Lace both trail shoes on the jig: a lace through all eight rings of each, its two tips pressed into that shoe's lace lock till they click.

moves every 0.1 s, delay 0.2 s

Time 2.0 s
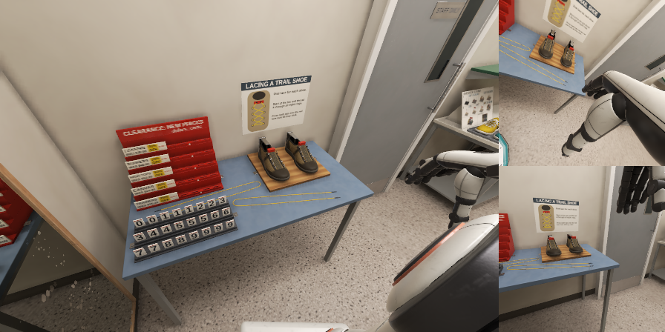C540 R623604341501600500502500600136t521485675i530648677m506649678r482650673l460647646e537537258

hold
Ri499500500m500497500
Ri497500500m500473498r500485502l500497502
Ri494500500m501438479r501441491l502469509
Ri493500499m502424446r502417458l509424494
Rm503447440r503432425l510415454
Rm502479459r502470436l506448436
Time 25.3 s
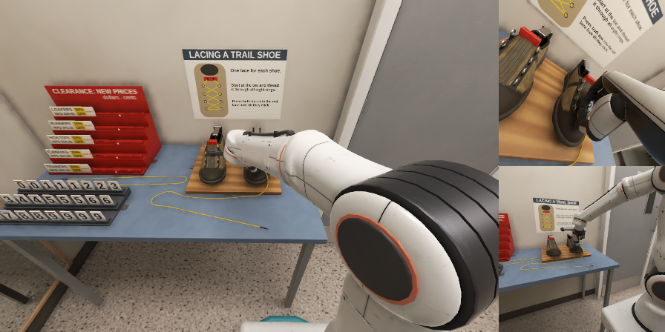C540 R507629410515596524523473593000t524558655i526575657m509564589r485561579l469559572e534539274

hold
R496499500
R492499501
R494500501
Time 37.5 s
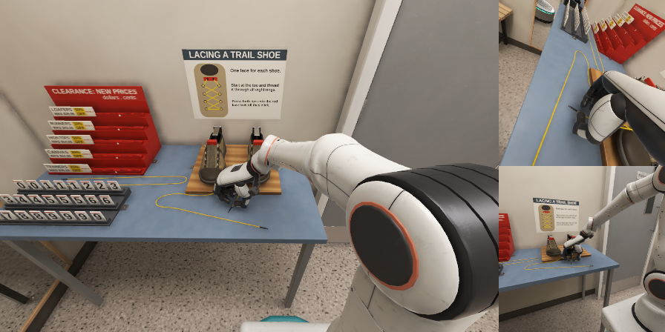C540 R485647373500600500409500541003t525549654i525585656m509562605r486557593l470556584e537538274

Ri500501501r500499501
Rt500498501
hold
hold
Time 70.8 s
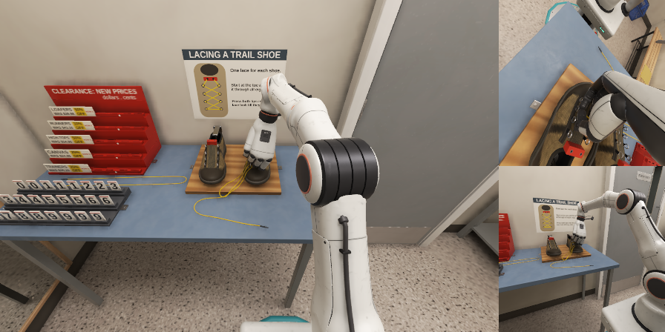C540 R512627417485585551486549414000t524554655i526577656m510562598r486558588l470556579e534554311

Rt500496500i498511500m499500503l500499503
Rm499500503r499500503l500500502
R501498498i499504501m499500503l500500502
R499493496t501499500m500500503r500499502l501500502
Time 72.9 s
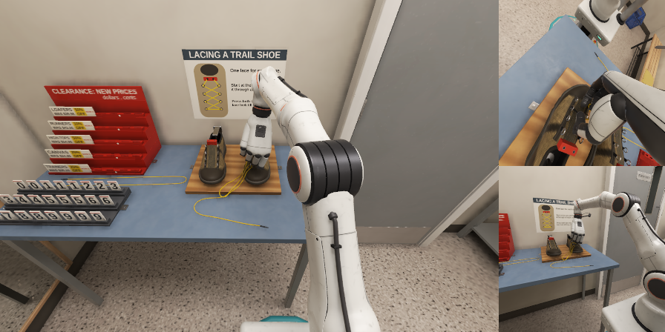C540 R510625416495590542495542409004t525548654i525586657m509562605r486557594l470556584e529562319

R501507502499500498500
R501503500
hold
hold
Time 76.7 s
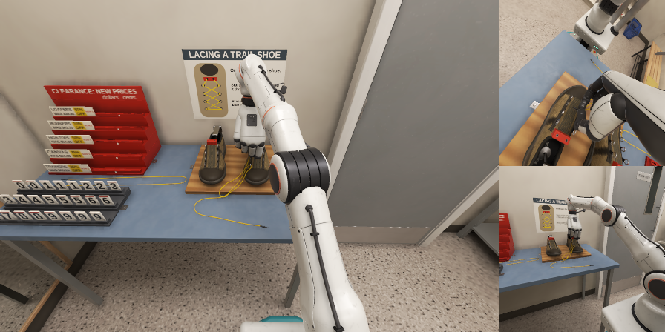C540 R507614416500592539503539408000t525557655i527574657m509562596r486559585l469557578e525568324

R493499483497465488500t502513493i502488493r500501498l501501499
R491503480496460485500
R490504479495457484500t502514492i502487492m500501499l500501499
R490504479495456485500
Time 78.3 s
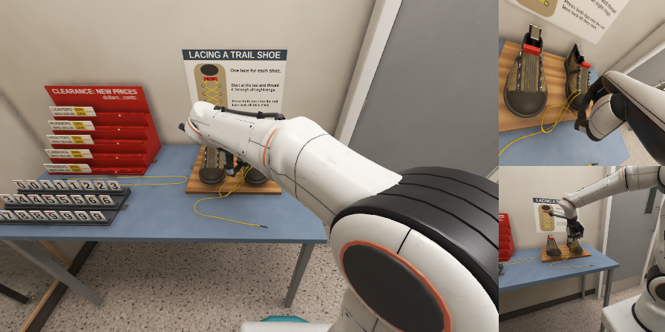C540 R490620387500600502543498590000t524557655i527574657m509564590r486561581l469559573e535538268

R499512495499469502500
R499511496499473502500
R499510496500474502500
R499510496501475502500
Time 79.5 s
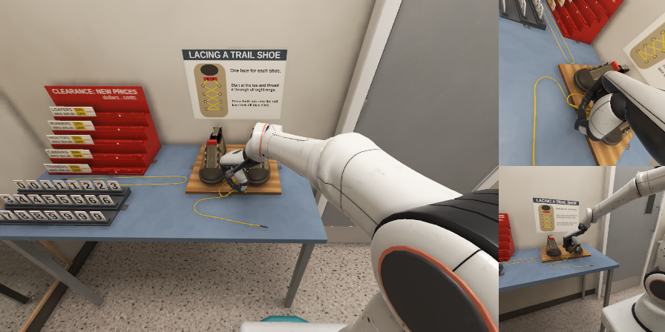C540 R487635381502600502429500571000t524557655i527574657m510564589r486561581l469559573e538537266

R492515484500480502500
R489516478498487502500
R489515477497495501500
R491514481497499501500i504483488r499500498l500500499
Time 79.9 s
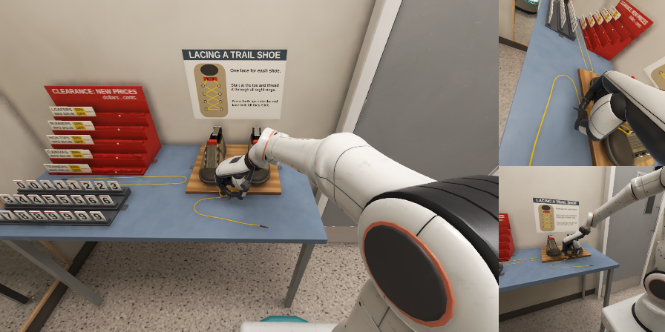C540 R483641375500600503412499548000t524557655i527574657m510564589r486561581l469559573e538538269

R496514489497500500500t504518489i503485490m500500499
R501515500t504516490i503486491
R504514505t504511493i502490494m500500499r500501499l500501499
R503508504t503509494i501492495
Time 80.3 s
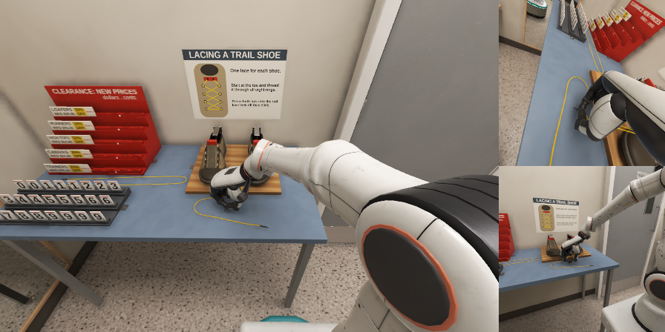C540 R481648370501600500412501547000t525557655i527574657m510564589r485561579l468559572e537538270

Rt503510494l501500500
Rt503513494i502491495
Rt503515493i502489494m500500501
Rt504517491i503486492
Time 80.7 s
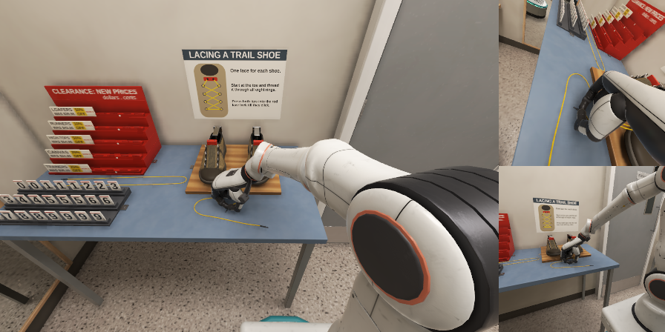C540 R481650371500600500412500547000t525556654i527574656m510564588r486562579l468560572e537538272

Rt502511495i501491495
Rt501503499i501498499m500500499
Rt500499500i500501500l500500501
Rt500498500i500502500l500500501
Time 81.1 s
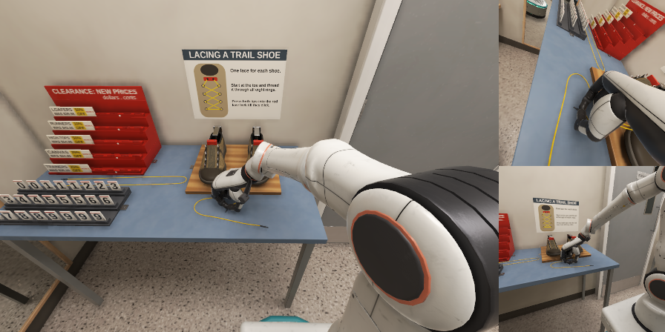C540 R481650371500600500412500547000t525556655i527574657m510564589r486562579l468560572e537538272

Rt500497500i500502500l501500500
Rt500497500i500503501l500500499
Rt500493501i499510501m500499504r500499502l500499502
Rt500491501i498513501m500497510r501495505l501497507
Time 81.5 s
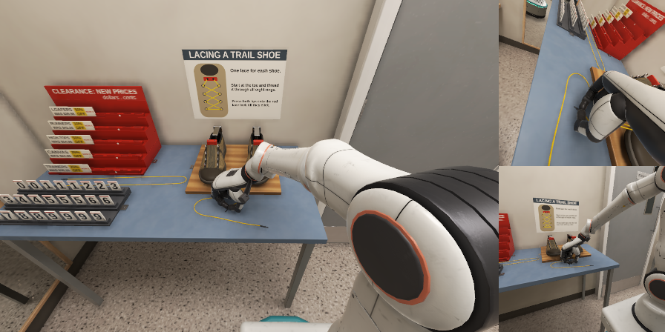C540 R481650371500600500412500547000t525554655i527575656m510564588r486562579l468560572e537538272

Rt500491501i498512501m499497511r500498507l501498505
Rt500494500i498508501m499499510r500496507l502498507
R501499500t500496500m499501507r500499509l500500504
R502495501t499500500i499505501m500501506l501499506
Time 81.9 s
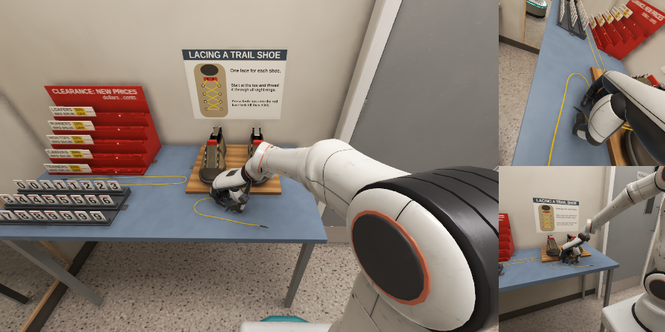C540 R481650372500600500412500547008t525545655i525587656m509561600r486558586l469557578e537538272

R503492503t500504499i500501500r500501505l501499504
R505491507t500510498i501493498m500500499r500501500l501499501
R506493509t500501500i500499500m500500499r499500500l501500500
R504497506t500500501i500496501m500500501r500500501l500500501
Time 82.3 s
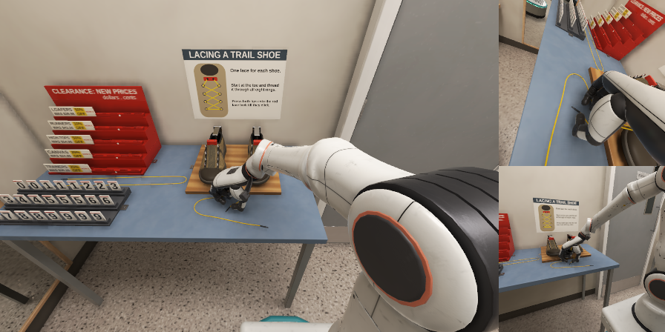C540 R482647373500600500412500547006t524548654i525589656m509562605r486557593l470556584e537538272

Rt501501499i501496498m500500501r499500500l501500500
R500499499t500497501i500499500m500500501r500500501l500500501
Rt500500499i500498499
Rt501506498i501493498m500501497r500501497l500500498
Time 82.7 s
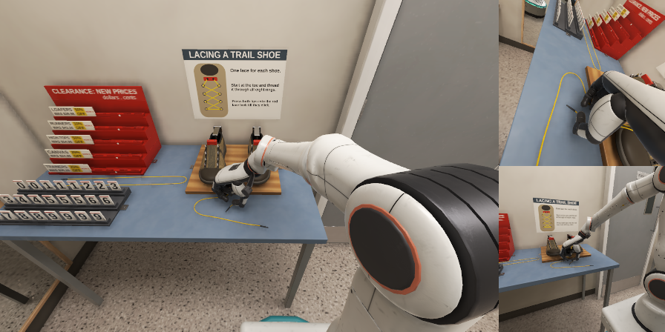C540 R483647375500600500412501547003t525549654i526585655m509561605r486557593l470556584e537538273

Rt500500501i500500501m500501501r500501500l501500500
Rt500498501i500501501r500500501
Rt499497502
hold
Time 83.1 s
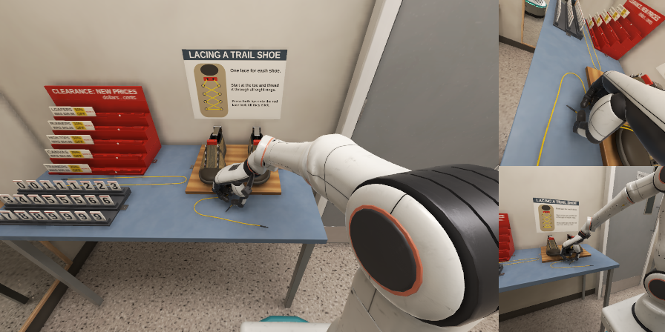C540 R483646375500600500412501547003t525549654i526585656m509562605r486557593l470556584e537538273

hold
hold
hold
hold
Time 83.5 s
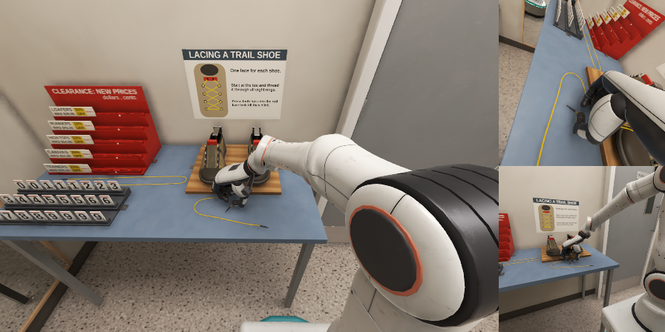C540 R483646375500600500412500547004t524548655i526585656m509562606r486557594l470556585e537538273

hold
hold
hold
hold
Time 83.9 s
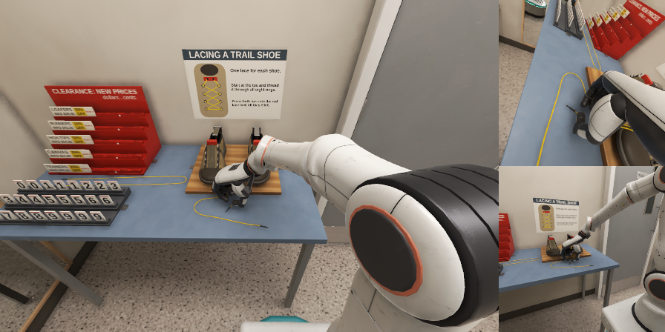C540 R483646375500600500412500547004t524548655i526585656m509562606r486557594l470556585e537538273

hold
hold
hold
hold
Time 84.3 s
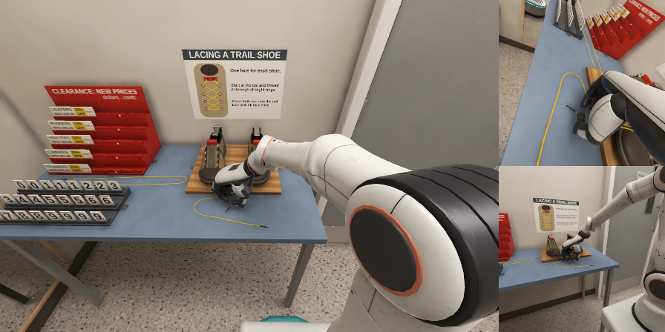C540 R483646375500600500412500547004t524548655i526585656m509562606r486557594l470556585e537538273

hold
hold
hold
hold
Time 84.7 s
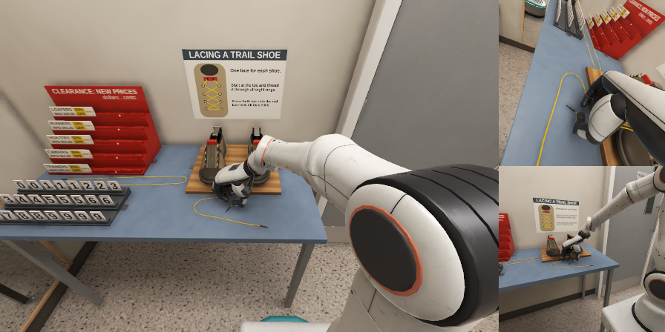C540 R483646375500600500412500547004t524548655i526585656m509562606r486557594l470556585e537538273

hold
R500501494500503501500
R499504489500506501500
R499505491500505500500
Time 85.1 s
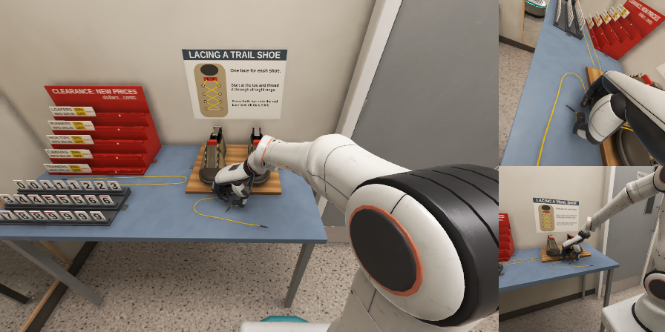C540 R483647374500600500413500549004t524548655i526585656m509562606r486557594l470556585e537538272

R500504497
R501505499
R501506499
hold
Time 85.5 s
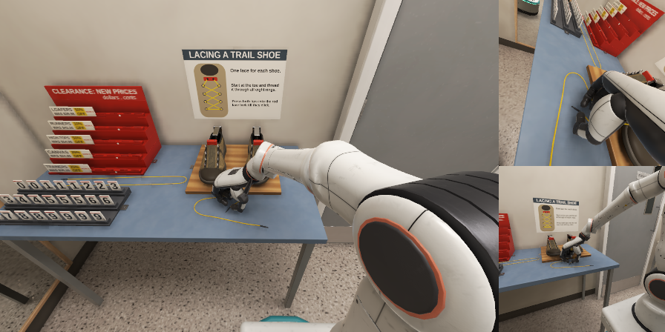C540 R483649372500600499415500553004t524548655i526585656m509562606r486557594l470556585e537538271

hold
Ri499500501
hold
hold
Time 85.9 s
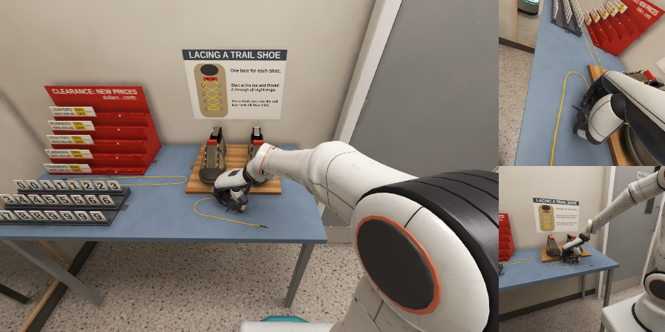C540 R483650372500600500415500553003t524549655i526585656m509562606r486557594l470556585e537538271

hold
hold
Ri499501502
hold
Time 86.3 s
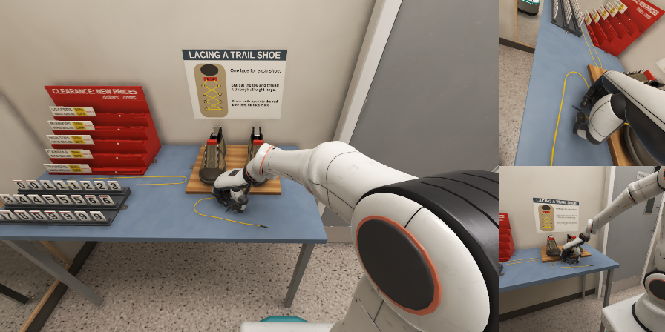C540 R482650372500600500415500553003t524549655i525584656m509562606r486557594l470556585e537538271

hold
hold
hold
hold
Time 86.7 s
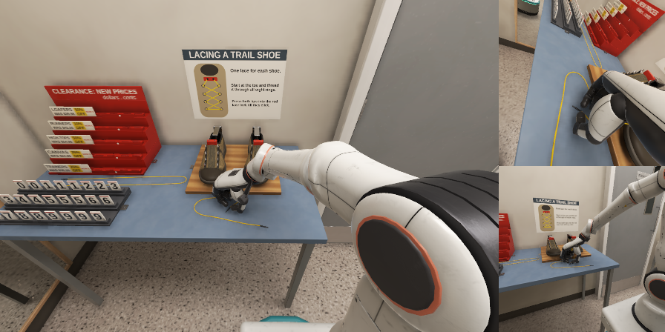C540 R482650372500600500415500553003t524549655i525584656m509562606r486557594l470556585e537538271

Ri499502502
hold
hold
hold
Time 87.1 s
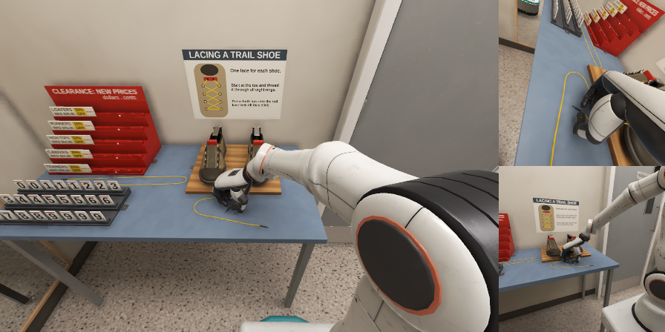C540 R482650372499600500415500553003t524549655i525584656m509562606r486557594l470556585e537538271

hold
hold
hold
hold
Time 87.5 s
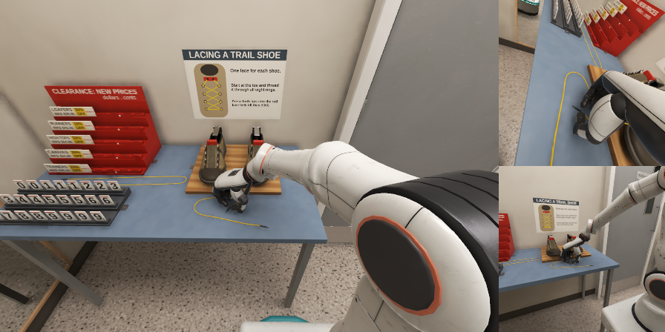C540 R482650372499600500415500553003t524549655i525584656m509562606r486557594l470556585e537538271

Ri499503502
hold
Rt500504500i500498501
Rt500505500i500495501
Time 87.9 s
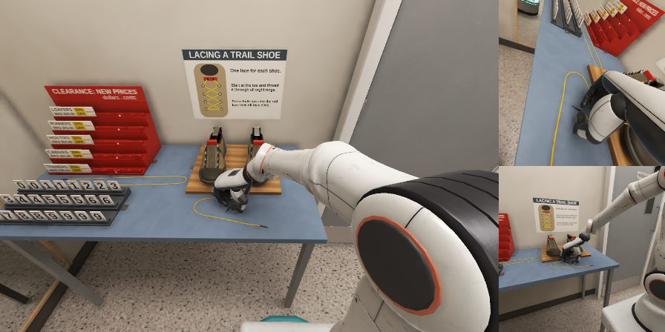C540 R482650372499600500415500553003t524549655i525585656m509562606r486557594l470556585e537538271

Rt500505500i500495500
Rt500504500i500495500
Rt500503500i500495501
Rt500503500i500496501
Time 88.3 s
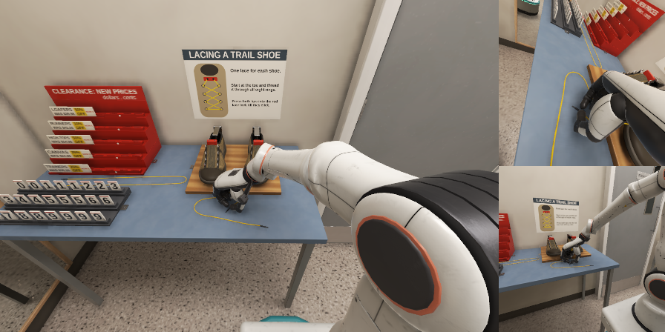C540 R482650372500600500415500553000t524554655i526580656m509562606r486557594l470556585e537538271

Rt500504500i500496501
Rt501503498i501497499m500500499r500500499
Rt502511494i502490494m500500496r500500496l500500497
Rt503518490i504483490m500499495l501500496
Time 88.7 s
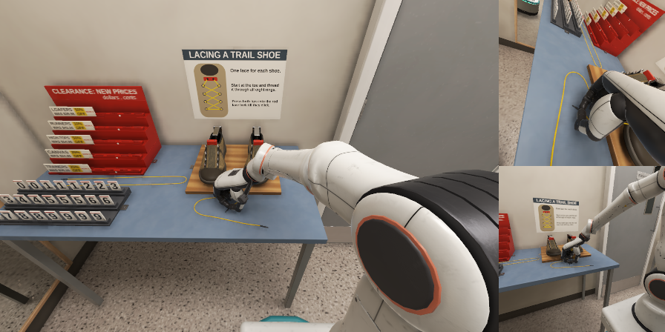C540 R482650372500600500415500553000t524557655i526576657m509562605r486557594l470556585e537538271

Rt503520489i504481489m500500495r500500496
Rm500500495r500500496l501501496
Rm500500496r500500496
R501502499m500500496r500501496l501501497
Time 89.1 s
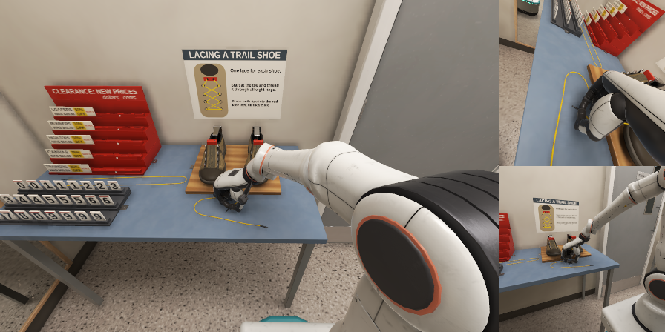C540 R482650372500600500415500553000t524558655i526575657m509562599r486557589l470556580e537538271

Rm500500496r500501496l500501497
Rm500500496r500501496l500501497
R501501499m500500496r500501496l500501497
R501498499m500501496l500501497
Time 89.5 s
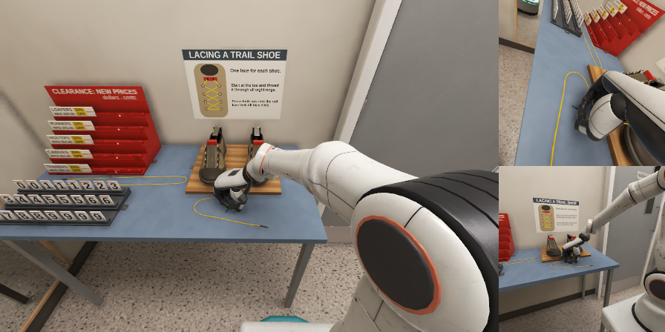C540 R482650372500600500415500553000t524558655i526575657m510562594r486558584l470558576e537538271

R501494498r499502498
R499488497
R498485496
R499490497t503520488i504481488m500501499r500502498l500501499
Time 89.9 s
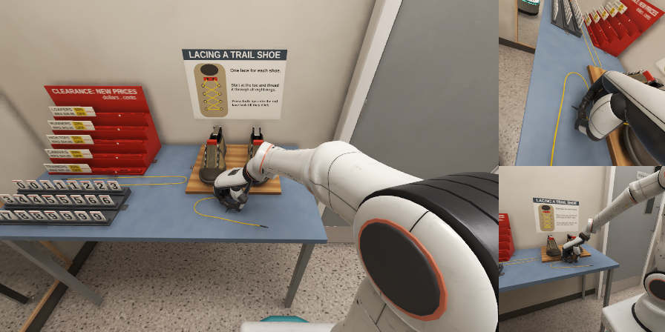C540 R482647371500600500415500553000t524557655i526575657m510563590r486559581l469559573e538538269

hold
hold
R500499499500502500500
R501493501500510500500
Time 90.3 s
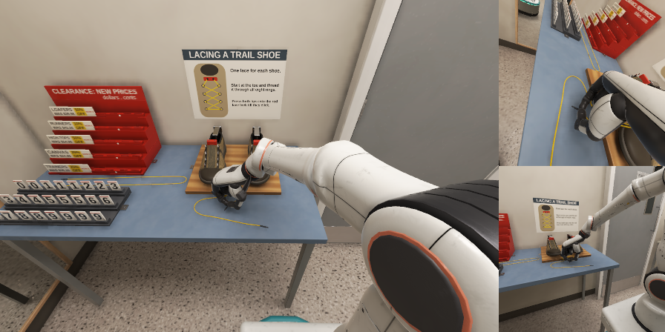C540 R482645371500600500415500553000t525557655i527575657m510564589r486561579l469560572e538537267

R502487502500519500500
R502484502500522499500
R501485502500521499500
R501486503501520499500
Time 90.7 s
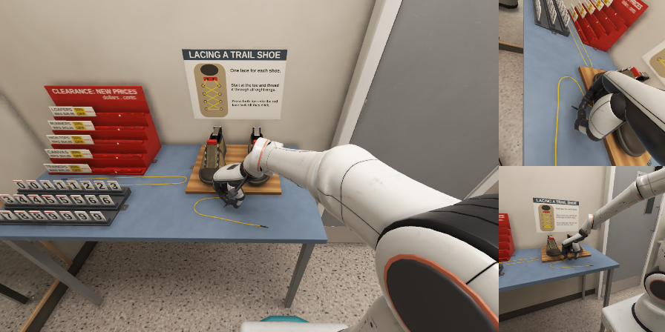C540 R482640371500600499430501571000t525557655i527575657m510564589r486561579l469560572e539537261

R501486503501520499500
R501486502501519499500
R502486502500519499500
R502486503500521500500
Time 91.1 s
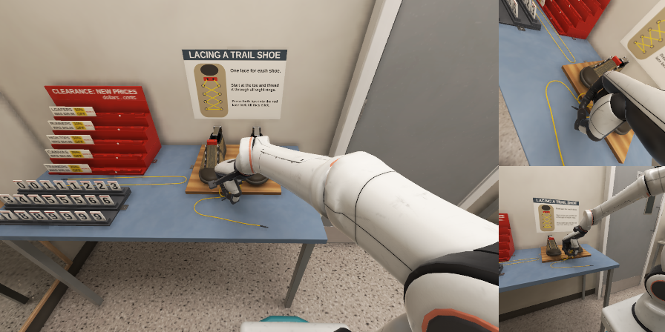C540 R482634373499600500455500589000t525557655i527575657m510564589r486561579l469560572e541537256

R501486504501522500500
R501485504501522499500
R502485504500523499500
R502486507500528500500
